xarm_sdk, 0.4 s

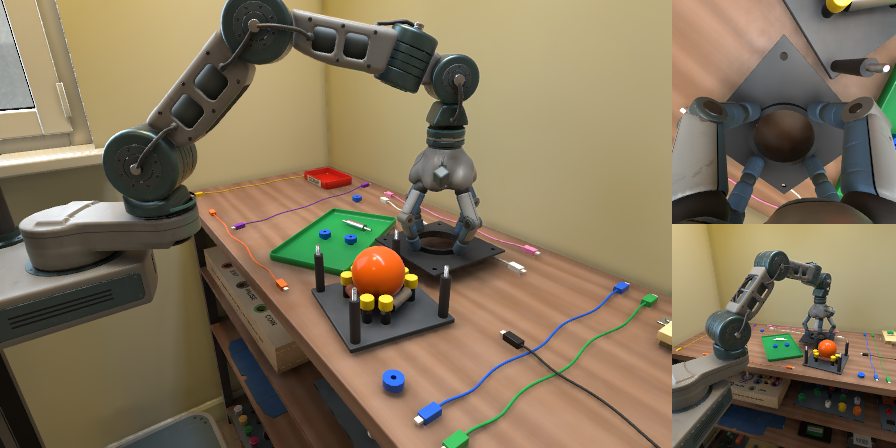R 596 -341 48, 0 1 -100, 8 100 0, 83, tips 0 -50 157, 51 0 157, 0 51 157, -51 0 157. Base. Camera 95 -787 345, 50 78 -38, 83 -55 -3
arm.set_servo_cartesian([595.7, -340.6, 47.9, 179.7, 0.0, 175.7])
arm.set_gripper_position(439)
arm.move_thumb(0.0, -50.4, 157.2)
arm.move_index(50.6, 0.0, 157.1)
arm.move_middle(0.0, 51.4, 157.3)
arm.move_ring(-51.3, 0.0, 157.4)
base.move(0.0, 0.0, 0.0)

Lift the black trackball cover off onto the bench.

arm.set_servo_cartesian([595.7, -340.3, 23.5, 179.8, 0.1, 175.7])
arm.set_gripper_position(360)
arm.move_thumb(0.0, -43.2, 156.3)
arm.move_index(39.7, 0.0, 155.4)
arm.move_middle(0.0, 38.7, 155.5)
arm.move_ring(-39.3, 0.0, 155.7)
